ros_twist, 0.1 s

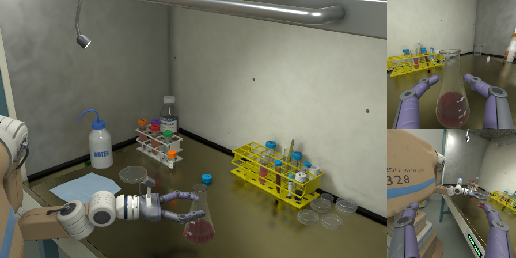R 333 -108 227, -37 92 -13, 92 39 11, 126, tips 0 -74 146, 0 74 147. L 462 358 91, 98 17 -7, 17 -99 0, 50, tips 0 33 145, 0 -33 146. Camera 457 -517 697, -1 91 -41, 100 1 1

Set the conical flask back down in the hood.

right_twist: {linear: {x: 0.000, y: 0.000, z: 0.000}, angular: {x: 0.00, y: 0.00, z: 0.00}}
right_gripper: {position: 0.126}
right_thumb: {thumb_x: 0.000, thumb_y: 0.000, thumb_z: 0.000}
right_index: {index_x: 0.000, index_y: 0.000, index_z: 0.000}
left_twist: {linear: {x: 0.000, y: 0.000, z: 0.000}, angular: {x: 0.00, y: 0.00, z: 0.00}}
left_gripper: {position: 0.058}
left_thumb: {thumb_x: 0.000, thumb_y: 0.045, thumb_z: 0.002}
left_index: {index_x: 0.000, index_y: -0.053, index_z: 0.002}
